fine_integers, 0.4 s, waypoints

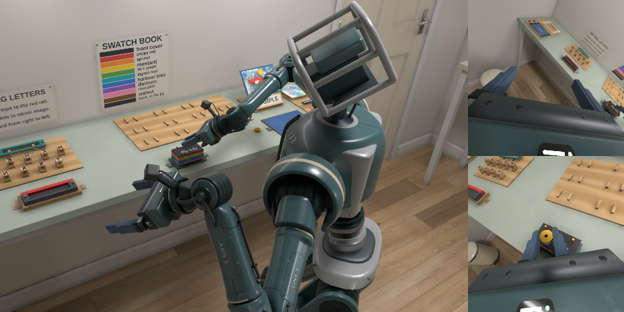R 523 -185 88, 79 7 -61, 9 -100 0, 25. L 367 429 315, 88 0 -48, 9 -98 17, 110. Base. Camera -64 1063 934, 26 -80 -54, -93 -36 7
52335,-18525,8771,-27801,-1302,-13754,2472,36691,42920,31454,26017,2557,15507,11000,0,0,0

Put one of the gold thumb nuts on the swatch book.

55639,-18132,8278,-27803,-1304,-13752,1244,36689,42922,31454,26017,2558,15508,11000,14,-2,0
